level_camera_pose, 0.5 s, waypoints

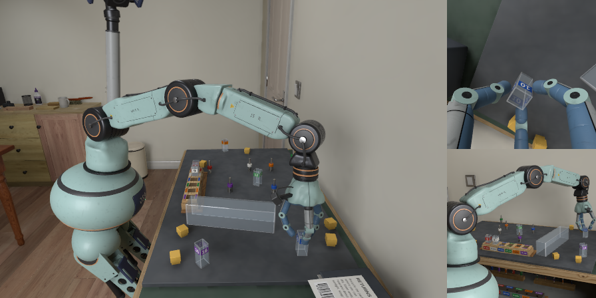R 194 458 587, 0 99 -14, 2 14 99, 35, tips 0 -25 147, 22 13 147, -23 13 147. Base. Camera 529, -1 36 93, 100 2 0
R548615397500599486502514599035t500500500i500500500m500500500 B500500500

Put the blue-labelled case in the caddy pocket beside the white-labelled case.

R549616397501599486502514599014t500504498i494496498m506497498
